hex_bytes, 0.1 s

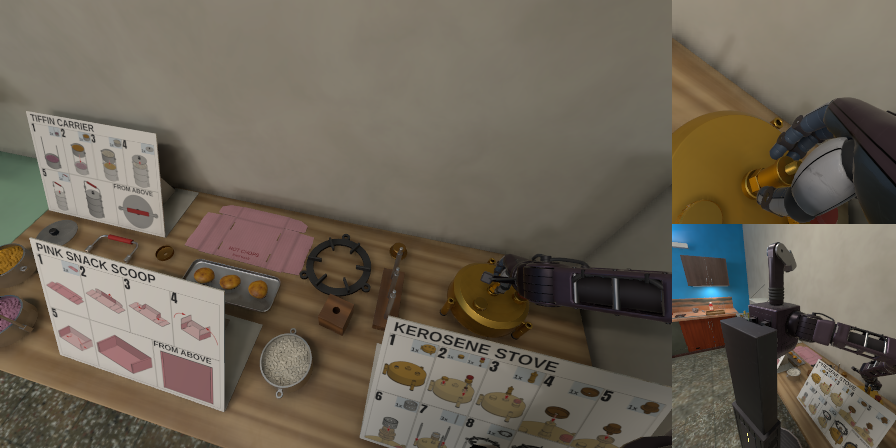R 363 631 332, 0 100 0, 38 0 92, 23, tips 13 21 104, 20 57 105, 5 57 105, -8 34 55, -18 33 48. Base. Camera 757, 0 78 62, 100 0 0

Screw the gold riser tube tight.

80080080080C803592B48800800800800800800800800800800800800800800800800800800
